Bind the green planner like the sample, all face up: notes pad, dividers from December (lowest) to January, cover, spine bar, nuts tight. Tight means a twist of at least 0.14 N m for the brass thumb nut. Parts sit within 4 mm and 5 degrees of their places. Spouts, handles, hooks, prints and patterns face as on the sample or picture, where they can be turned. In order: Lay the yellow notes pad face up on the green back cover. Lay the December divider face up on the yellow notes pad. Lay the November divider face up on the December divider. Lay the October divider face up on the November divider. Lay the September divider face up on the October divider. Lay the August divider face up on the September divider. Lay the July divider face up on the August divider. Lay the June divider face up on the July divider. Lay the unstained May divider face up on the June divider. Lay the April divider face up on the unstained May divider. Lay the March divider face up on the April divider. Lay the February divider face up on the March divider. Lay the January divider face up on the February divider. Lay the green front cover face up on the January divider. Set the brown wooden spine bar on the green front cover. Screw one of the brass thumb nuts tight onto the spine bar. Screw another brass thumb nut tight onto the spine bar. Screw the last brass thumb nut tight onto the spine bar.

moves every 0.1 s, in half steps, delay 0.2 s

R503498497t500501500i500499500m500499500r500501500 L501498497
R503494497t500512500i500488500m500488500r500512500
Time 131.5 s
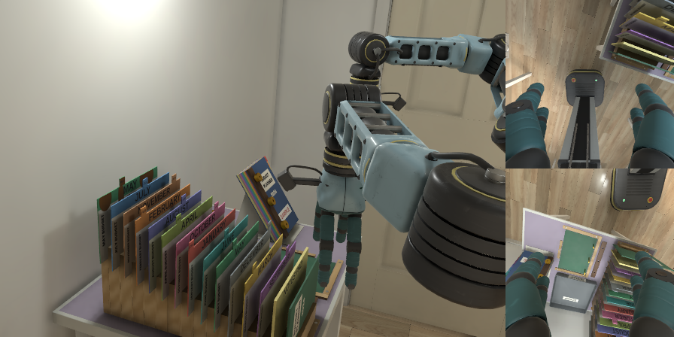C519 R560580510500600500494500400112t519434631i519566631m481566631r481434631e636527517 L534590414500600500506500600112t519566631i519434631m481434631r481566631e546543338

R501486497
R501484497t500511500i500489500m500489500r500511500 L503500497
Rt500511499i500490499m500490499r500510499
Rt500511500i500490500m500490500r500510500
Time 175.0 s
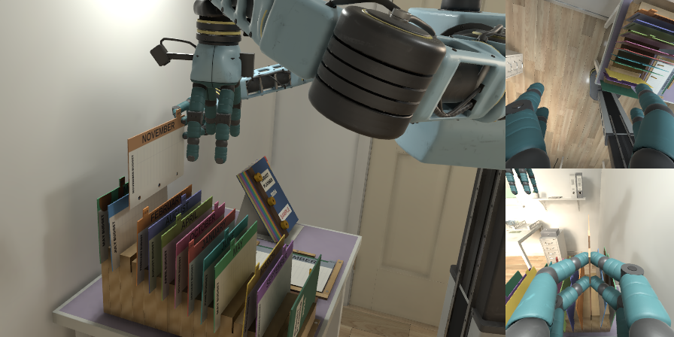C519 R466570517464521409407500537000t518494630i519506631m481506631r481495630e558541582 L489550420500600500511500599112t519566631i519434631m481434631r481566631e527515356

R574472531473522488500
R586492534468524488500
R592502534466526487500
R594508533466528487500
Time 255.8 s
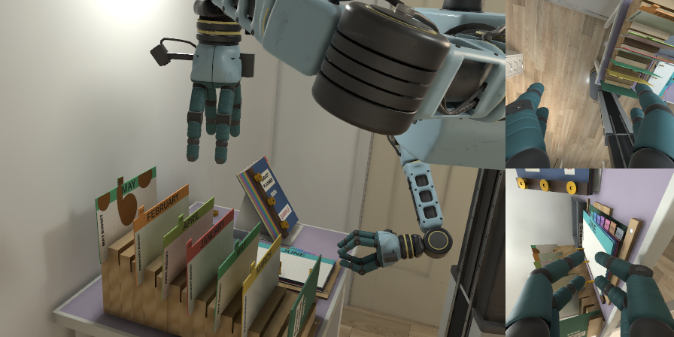C519 R566649524404525513526597499012t519486631i519514631m481514631r481486631e604575562 L489550420500600500511500599112t519566631i519434631m481434631r481566631e527514356

R477400495531470523500e477456555
R469406496531468523500
R465408495531468523500
R463410496531468523500
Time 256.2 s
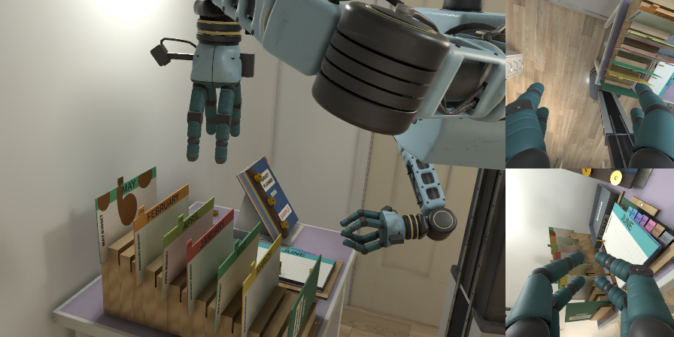C519 R564633522401515501515597518012t519486631i519514631m481514631r481486631e603568571 L489550420500600500511500599112t519566631i519434631m481434631r481566631e527514356

R462410494533468522500
R460412495531468523500
R460412495531468523500
R460412495531468523500
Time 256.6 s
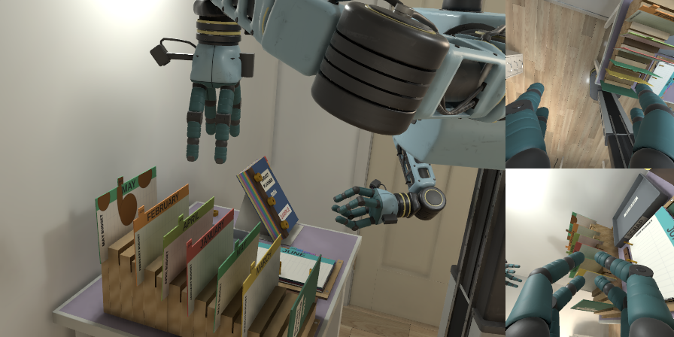C519 R558617521401505484499593537012t519486631i519514631m481514631r481486631e599558580 L489550420500600500511500599112t519566631i519434631m481434631r481566631e527514356

R460410495533468522500
R460410495533468520500
R462412494531468521500
R459420493531468521500
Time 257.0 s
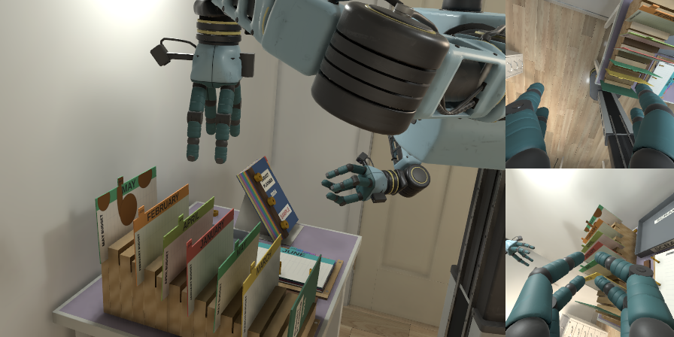C519 R551602520406498466480583552012t519486631i519514631m481514631r481486631e596545587 L489550420500600500511500599112t519566631i519434631m481434631r481566631e527514356

R458436489531468523500
R457458485531468521500
R455484482531468521500
R452502478533468520500
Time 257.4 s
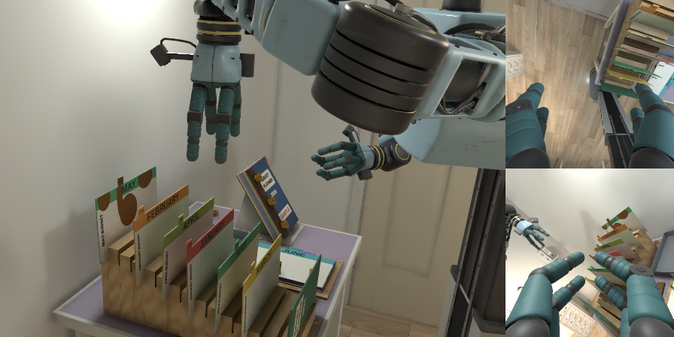C519 R544588518414496449460569561012t519486631i519514631m481514631r481486631e595529591 L489550420500600500511500599112t519566631i519434631m481434631r481566631e527514356

R452516477533468520500
R451520475532470519500
R451522475532470519500
R449522475532470519500
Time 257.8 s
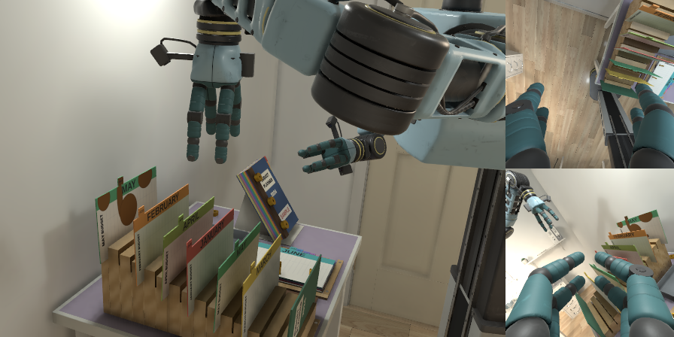C519 R535587515426497432440551562012t519486631i519514631m481514631r481486631e594526591 L489550420500600500511500599112t519566631i519434631m481434631r481566631e527514356

R450522473532470519500
R450522473532470519500
R450522473532470519500
R450522473532470519500
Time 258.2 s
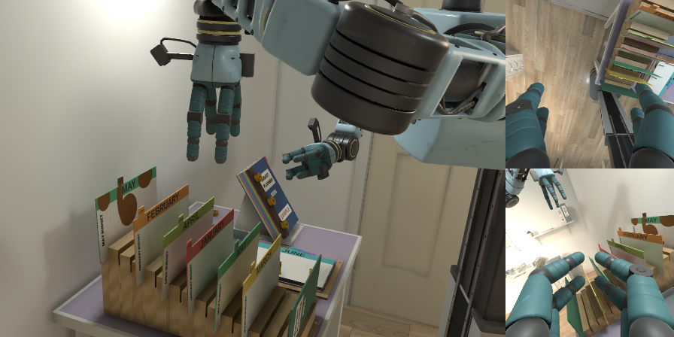C519 R527591510440502420424532557012t519486631i519514631m481514631r481486631e591531591 L489550420500600500511500599112t519566631i519434631m481434631r481566631e527514356

R450524473532470519500
R454528476529474517500
R460536478524478515500
R473550482518484511500
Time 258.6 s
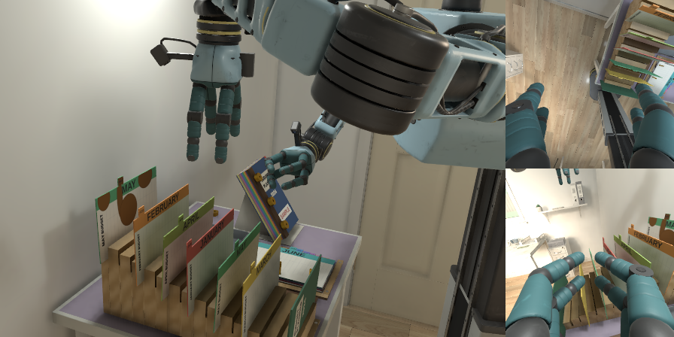C519 R518596505455512412412513546012t519486631i519514631m481514631r481486631e586537590 L489550420500600500511500599112t519566631i519434631m481434631r481566631e527514356

R484562484513490506500
R493570486
R495570487503498501500e473544478
R497564486e473540478
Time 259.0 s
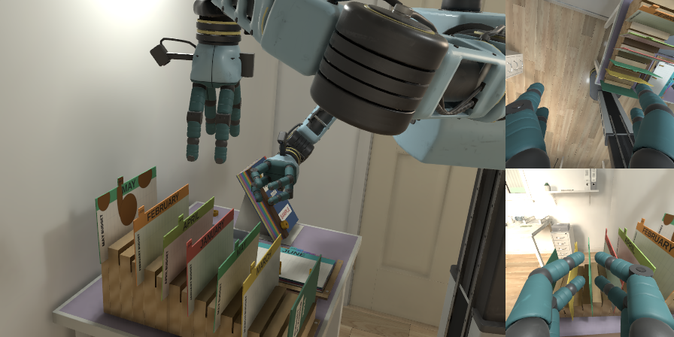C519 R512604501464520409407501537012t519486631i519514631m481514631r481486631e579544587 L489550420500600500511500599112t519566631i519434631m481434631r481566631e527514356

R497554484
R496544482
R495538480
R496532482
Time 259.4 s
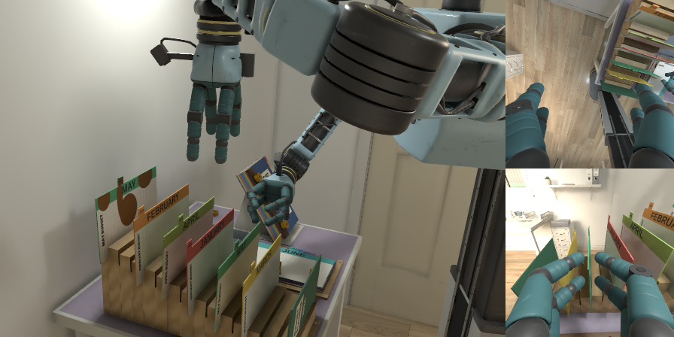C519 R511615499465520409407500536012t519486631i519514631m481514631r481486631e575552583 L489550420500600500511500599112t519566631i519434631m481434631r481566631e527514356

R496528482
R497524486
R499518490
hold
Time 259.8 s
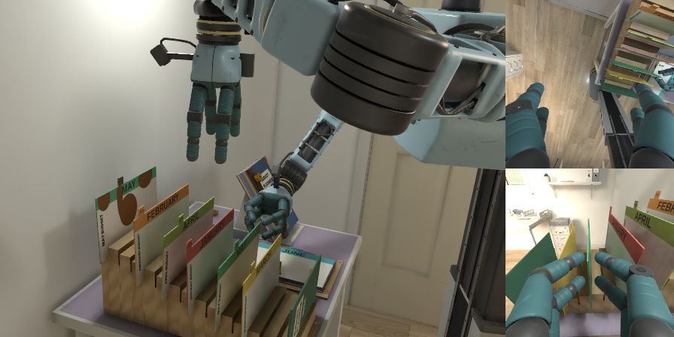C519 R510622496465520409407500536012t519486631i519514631m481514631r481486631e573557580 L489550420500600500511500599112t519566631i519434631m481434631r481566631e527514356

R501504497
hold
hold
hold
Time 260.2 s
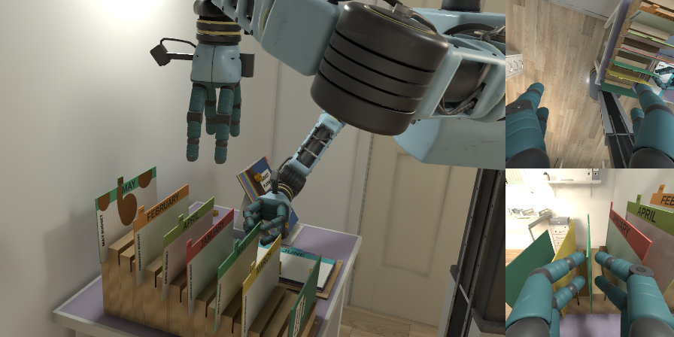C519 R510624495465520409407500536012t519486631i519514631m481514631r481486631e572559579 L489550420500600500511500599112t519566631i519434631m481434631r481566631e527514356

Rt500505500i500496500m500495500r500505500
hold
Rt500505500i500496500m500495500r500505500
Rt500505500i500496500m500495500r500505500
Rt500505500i500496500m500495500r500505500
Ri500496500m500499500r500505500
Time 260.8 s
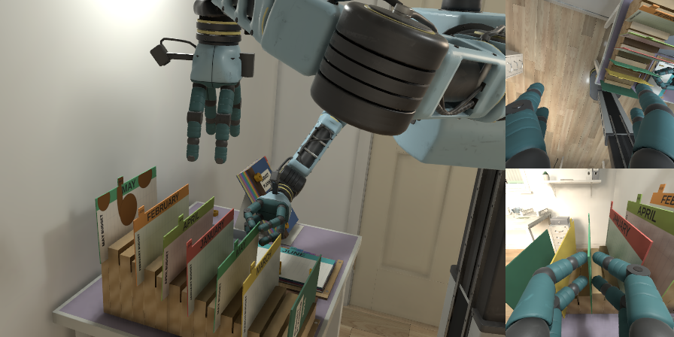C519 R510624495465521409407500536004t519491631i519511631m481510631r481490631e572559579 L489550420500600500511500599112t519566631i519434631m481434631r481566631e527514356

Rt500501499i500499500m500498499r500501499
Rt500509495i500486493m500484492r500514493
Rt500518490i500474484m500472483r500525484
Rt500523486i500467477m500465476r500532477
R502494499i500469478m500467476
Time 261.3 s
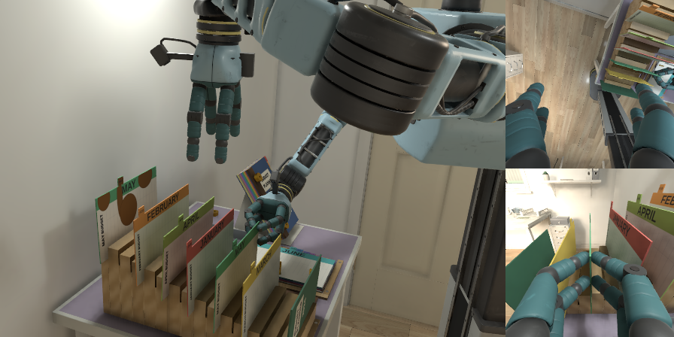C519 R510624495465521409407500536000t519494631i519508631m481508631r481494631e572559579 L489550420500600500511500599112t519566631i519434631m481434631r481566631e527514356

R502484499
R503464501
R504442501t500521487i500469478
R503416503
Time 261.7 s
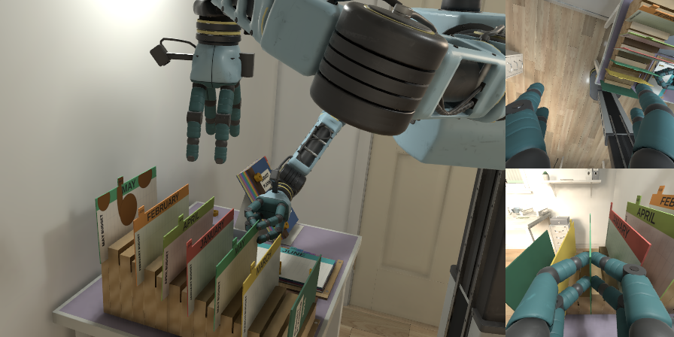C519 R510623495465521409407500536000t519495630i519507630m481507631r481495630e572558579 L489550420500600500511500599112t519566631i519434631m481434631r481566631e527514356

R505394507
R506378511
R509368514
R510366518
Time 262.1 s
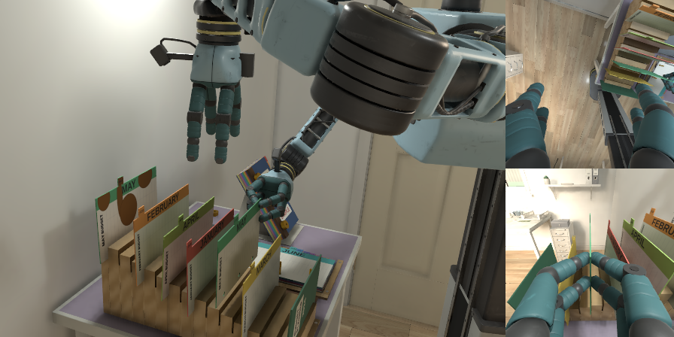C519 R510608496464521409407500536000t519495630i519507630m481507631r481495630e574550584 L489550420500600500511500599112t519566631i519434631m481434631r481566631e527514356

R514370521497500499500
R519386525493504498500
R527412529486510496500
R538442536478516493500
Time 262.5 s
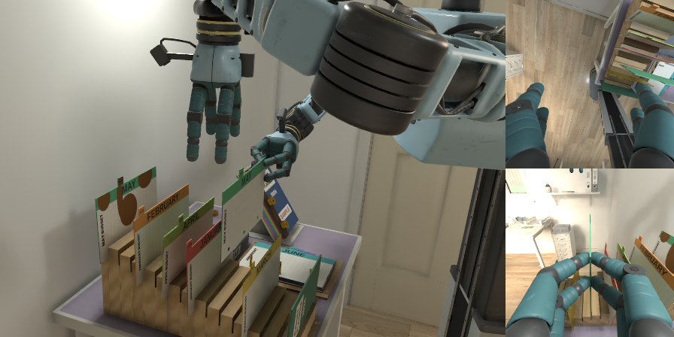C519 R511586499464522409407501537000t519495630i519507630m481507631r481495630e581536590 L489550420500600500511500599112t519566631i519434631m481434631r481566631e527514356

R546472541471522489500
R552492546468526488500
R553504549466528487500
R554508551466530487500
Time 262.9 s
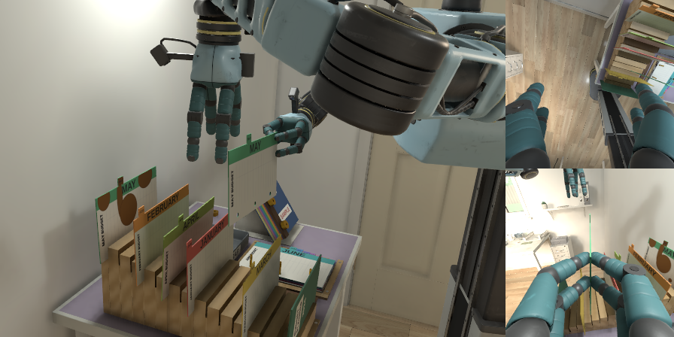C519 R518576505456513411411510545000t519495630i519507630m481507631r481495630e590525592 L489550420500600500511500599112t519566631i519434631m481434631r481566631e527514356

R556510551465530485500
R554512547465530485500
R555516542465530485500
R555522536466530487500
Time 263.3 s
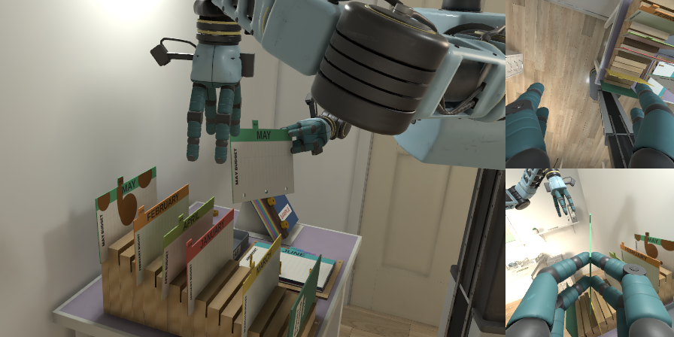C519 R527577514441500419422528556000t519495630i519507630m481507631r481495630e596519591 L489550420500600500511500599112t519566631i519434631m481434631r481566631e527514356

R555528530466530487500
R555532525466530487500
R555536523465530485500
R554536521465528485500
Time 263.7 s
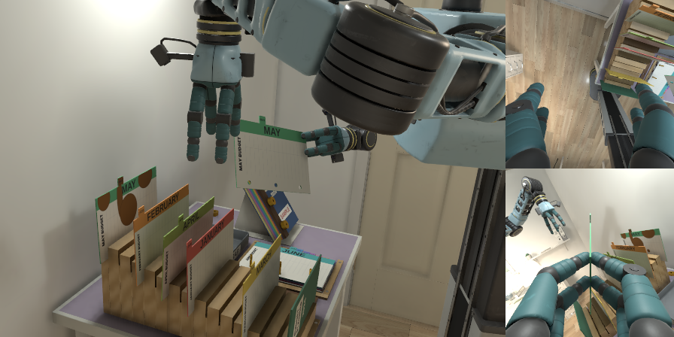C519 R535581521427490432436546562000t519495630i519507630m481507631r481495630e597520591 L489550420500600500511500599112t519566631i519434631m481434631r481566631e527514356

R553536520465528485500
R553536518466528487500
R553538518465530485500
R550540516465530485500
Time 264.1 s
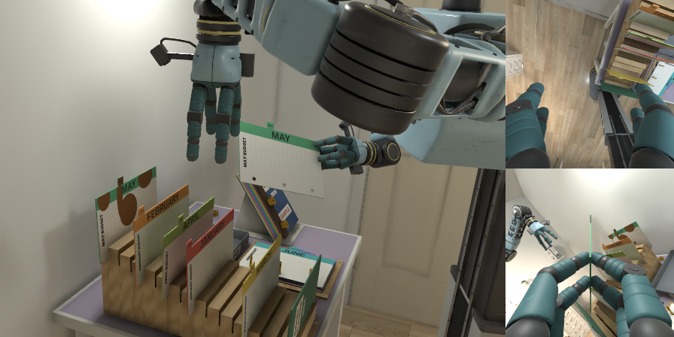C519 R544587526415485449452564560000t519495630i519507630m481507631r481495630e595527591 L489550420500600500511500599112t519566631i519434631m481434631r481566631e527514356

R547546513465530485500
R541552509466530487500
R535560503466530487500
R529564498465530485500
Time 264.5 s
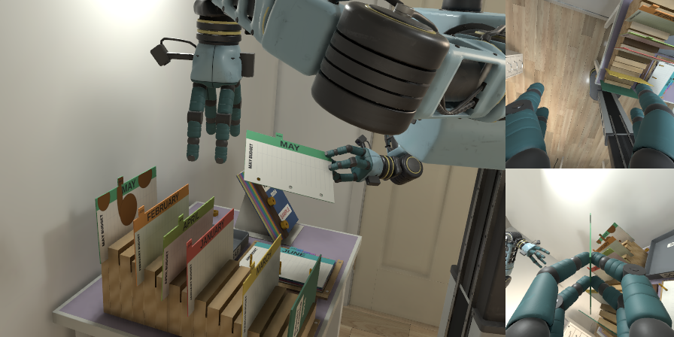C519 R552594529406485468469579552000t519495630i519507630m481507631r481495630e593538590 L489550420500600500511500599112t519566631i519434631m481434631r481566631e527514356

R526568495465530485500
R524570496465530485500
R522576497467528484500e520568455
R521586499467528484500e536562451
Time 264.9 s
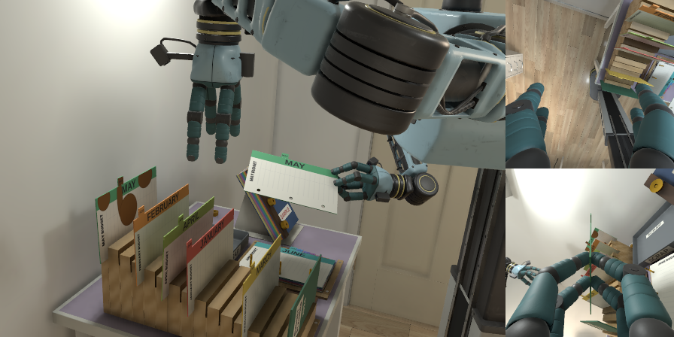C519 R557605530401489488485591539000t519495630i519507630m481507631r481495630e593552584 L489550420500600500511500599112t519566631i519434631m481434631r481566631e527514356

R518598502469528485500i500468477e549558447
R513608506472526486500e545558442
R509614507475522488500
R505608507482516489500
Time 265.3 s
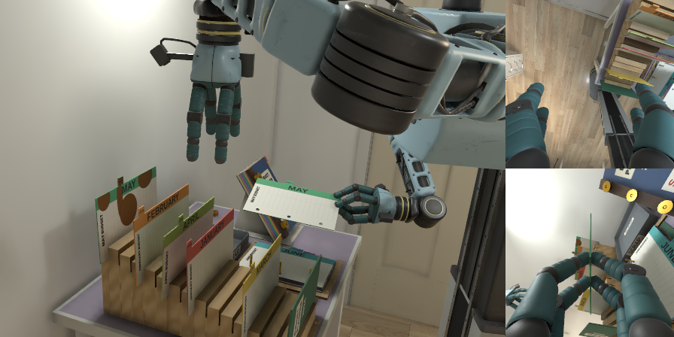C519 R560621531400496506498598522000t519495630i519507630m481507631r481495630e598564576 L489550420500600500511500599112t519566631i519434631m481434631r481566631e527514356

R504594505487510492500
R503572503494506494500
R503548501
R502528499
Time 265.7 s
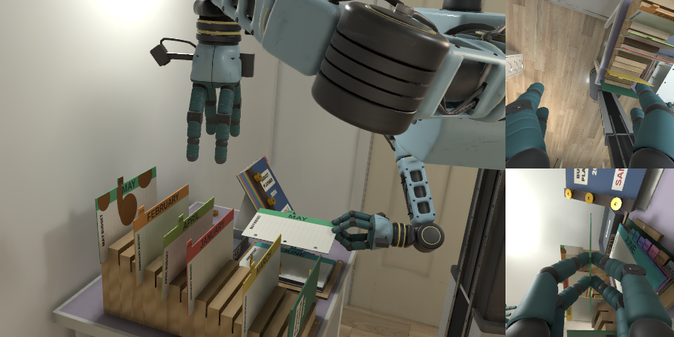C519 R560639532401502515503599511000t519495630i519507630m481507631r481495630e602574565 L489550420500600500511500599112t519566631i519434631m481434631r481566631e527514357

hold
hold
hold
hold
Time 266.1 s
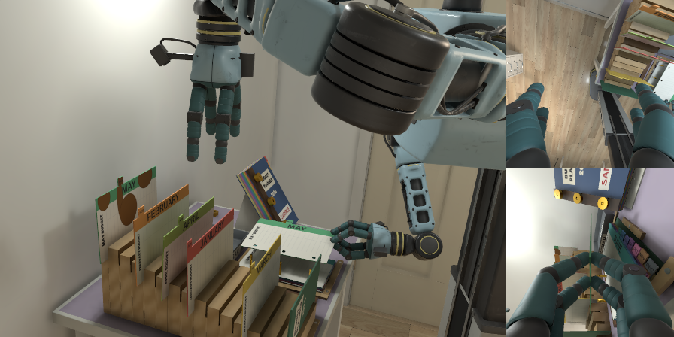C519 R560644532401503516505599510000t519495630i519507630m481507631r481495630e602577561 L489550420500600500511500599112t519566631i519434631m481434631r481566631e527514357

R501500496
R499500490
R495502480
R493502475500502500500
R493506475
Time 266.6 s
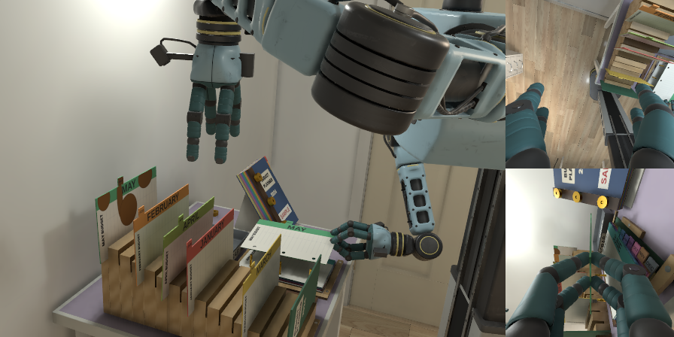C519 R560644531401504516505599511000t519495630i519507630m481507631r481495630e602577560 L489550420500600500511500599112t519566631i519434631m481434631r481566631e527514357

R495508480
R496512489
R499512496
R502514499
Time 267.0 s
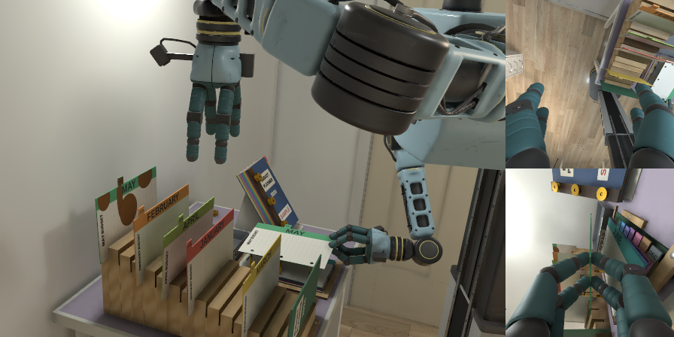C519 R559645527401504517506599511000t519495630i519507630m481507631r481495630e602579558 L489550420500600500511500599112t519566631i519434631m481434631r481566631e527514357

R502514499
R502514499
R502514499498500501500t500520488i500468476
R503518501494500500500
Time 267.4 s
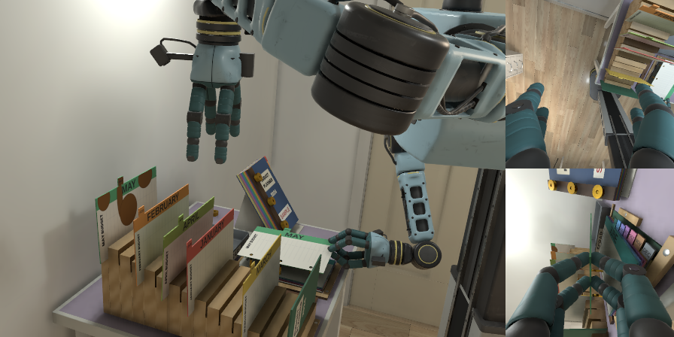C519 R559648527401504517506599511000t519495630i519507630m481507631r481495630e602580555 L489550420500600500511500599112t519566631i519434631m481434631r481566631e527514357

R503522501489500498500
R503522501485502494500
R503520501485502488500
R502514499486502477500e493486528
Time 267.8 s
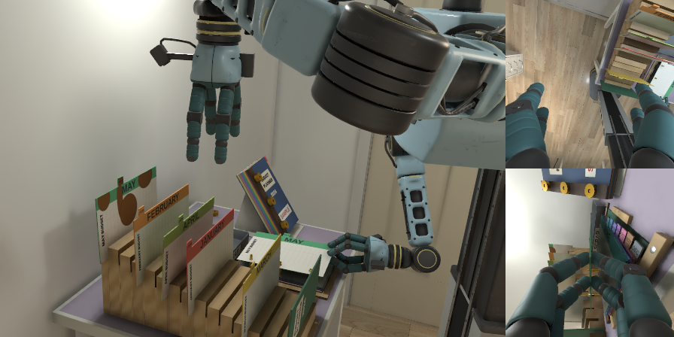C519 R559651527401505516506600506000t519495630i519507630m481507631r481495630e602581553 L489550420500600500511500599112t519566631i519434631m481434631r481566631e527514357

R503508501488502470500
R501502502489500470500
R501500502492500477500
R500498500495500487500
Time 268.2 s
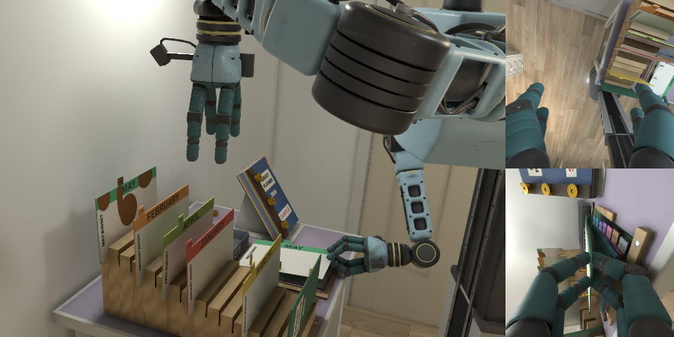C519 R559654527403519517519598498000t519495630i519507630m481507631r481495630e601580556 L489550420500600500511500599112t519566631i519434631m481434631r481566631e527514356

hold
R502500499
hold
hold
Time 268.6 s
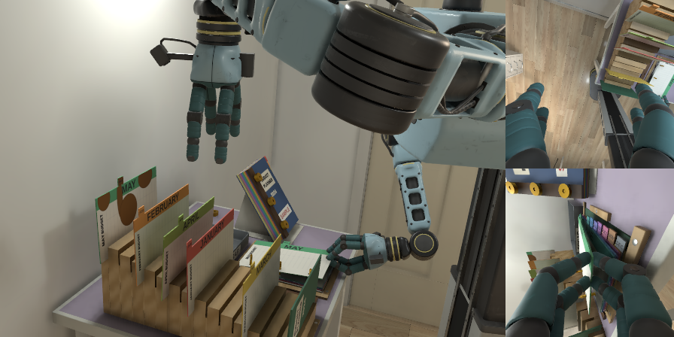C519 R559654527405527516527596495000t519495630i519507630m481507631r481495630e601577561 L489550420500600500511500599112t519566631i519434631m481434631r481566631e527514356

hold
Rt500515492i500474484m500474484r500524485
Rt500505498i500491496m500490496r500509496
Rt500499500i500501500m500501500r500499500
Rt500497500i500503500m500503500r500497500
Rt500495500i500504499m500504499r500495500
Rt500492500i500506499m500506499r500492500
Ri500505500m500504500
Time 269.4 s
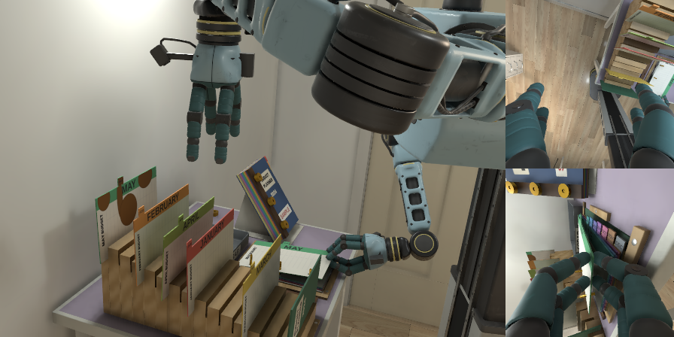C519 R559654527405527516527596495001t519493630i519510631m481510631r481493631e601577561 L489550420500600500511500599112t519566631i519434631m481434631r481566631e527514356

Ri500505500
Ri500505501
Rt500500501i500506502
Rt500500501i500507502
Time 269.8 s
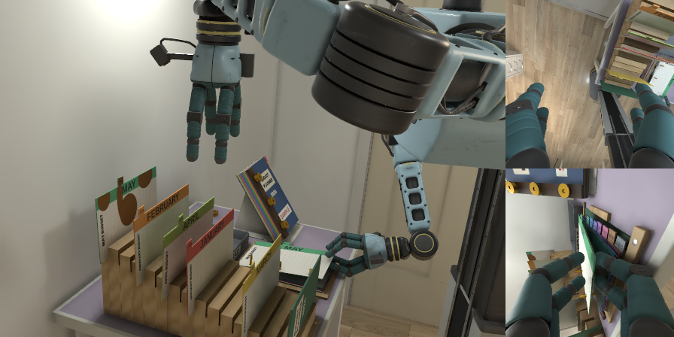C519 R559654527405527516527596495011t519486630i519513629m481514631r481486631e601577561 L489550420500600500511500599112t519566631i519434631m481434631r481566631e527514356

R506500498
R511500496i500507502
R521500493i500508503
R530498489
R538490487503498501500i500507502
R539478484505494502500
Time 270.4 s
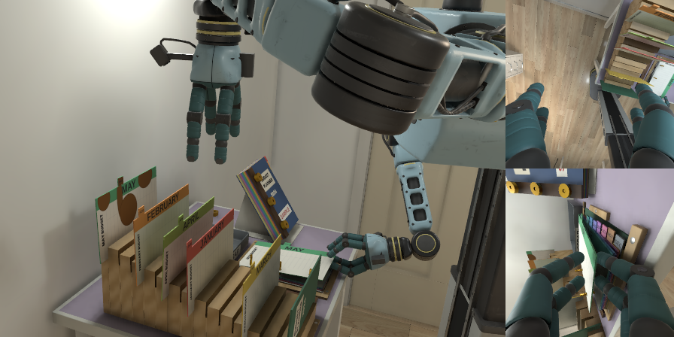C519 R560654527405527516527596496014t519486631i519515631m481514631r481485631e602577561 L489550420500600500511500599112t519566631i519434631m481434631r481566631e527514356

R531456485511488507500i500499500
R519434489517484511500i500494499
R504410492522478516500e491466548
R488394496527472518500
